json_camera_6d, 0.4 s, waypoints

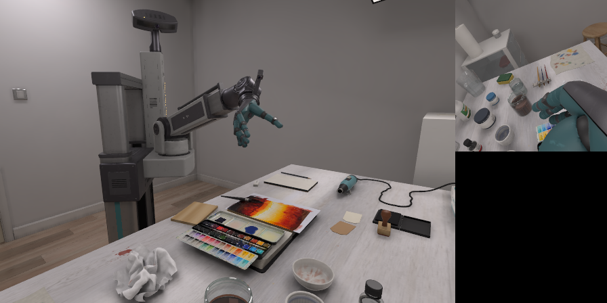R 94 -57 659, 56 63 -53, -82 33 -47, 93, tips 15 -10 122, 21 103 119, 4 105 123, -13 105 119, -28 102 98. Camera 383, 0 -98 -20
{"arm": {"position": [0.094, -0.057, 0.659], "rotation": [0.124, -0.702, -0.701, -0.818, 0.329, -0.473], "gripper": 0.093, "thumb": [0.015, -0.010, 0.122], "index": [0.021, 0.103, 0.119], "middle": [0.004, 0.105, 0.123], "ring": [-0.013, 0.105, 0.119], "little": [-0.028, 0.102, 0.098]}}

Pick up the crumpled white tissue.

{"arm": {"position": [-0.004, 0.033, 0.598], "rotation": [0.154, -0.536, -0.830, -0.916, 0.237, -0.323], "gripper": 0.093, "thumb": [0.015, -0.010, 0.122], "index": [0.021, 0.103, 0.119], "middle": [0.004, 0.105, 0.123], "ring": [-0.013, 0.105, 0.119], "little": [-0.028, 0.101, 0.098]}}
